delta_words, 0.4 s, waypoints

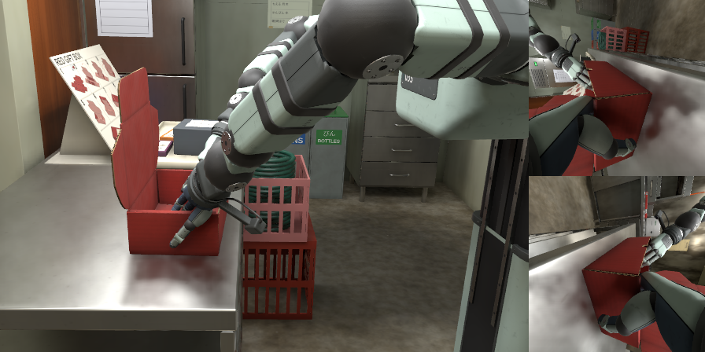R -130 361 992, -58 82 0, 0 0 -100, 35, tips 12 15 104, 17 64 105, 3 64 105, -11 64 102. L -132 360 781, -57 82 1, -1 0 -100, 35, tips 13 -15 104, 18 -63 105, 3 -63 105, -11 -64 102. Base. Camera 1244, 1 31 95, 100 -2 0

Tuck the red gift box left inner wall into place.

R left 1 down 2 away 1 tipnear 1 close 7t500505500i500496500m500495500r500495500 L right 0 tipaway 0 open 1t500500500i500500500m500500500r500500500 B500500500
